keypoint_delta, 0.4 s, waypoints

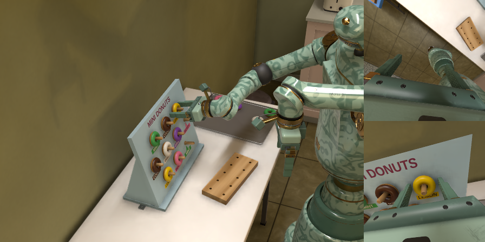R -56 1029 1461, -89 27 37, 39 0 92, 66. L 252 845 954, 0 100 0, 3 0 100, 110. Base. Camera 1279, -2 60 80, 100 4 0

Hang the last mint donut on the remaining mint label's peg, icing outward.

R513494495501506498500504498 L500500500 B500500500
